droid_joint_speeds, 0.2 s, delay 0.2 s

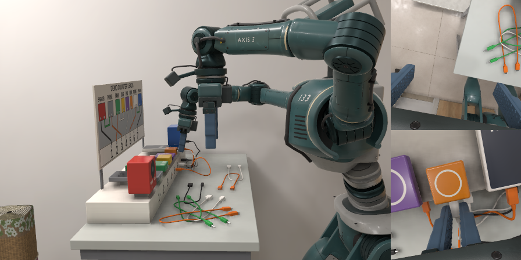R joints 101 61 -98 95 89 -82 34, 518 -339 97, 20 0 -98, 0 -100 0, 12. L joints -15 123 35 111 125 -92 37, 362 319 244, 0 0 -100, 0 -100 0, 110. Torso joints 367. Base. Camera 311 1211 392, 10 -99 -14, -100 -9 -3

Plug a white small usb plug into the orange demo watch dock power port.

[0.00, 0.00, 0.00, 0.01, 0.01, -0.02, 0.01, 0.79, -0.11, 0.08, -0.01, 0.01, 0.00, 0.14, 0.11, 0.36, 0.000, 0.000, 0.000, 0.00]
